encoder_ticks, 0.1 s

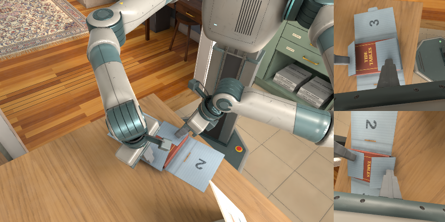R joints 82 9 -91 62 -81 94 -36, 648 -22 41, -30 2 -95, 95 -2 -30, 0. L joints 72 34 -85 117 -104 66 -10, 512 11 40, 2 -44 -90, -100 2 -4, 0. Torso joints 748. Base. Camera 977 206 669, -61 -33 -72, -52 85 5
2985,2151,1010,2748,1127,3118,1641,0,2865,2437,1083,3383,870,2800,1933,0,748,0,0,2048

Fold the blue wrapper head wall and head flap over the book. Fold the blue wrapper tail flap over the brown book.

2969,2248,1042,2886,1148,3030,1685,1,2860,2433,1076,3379,860,2802,1935,0,747,0,0,2048
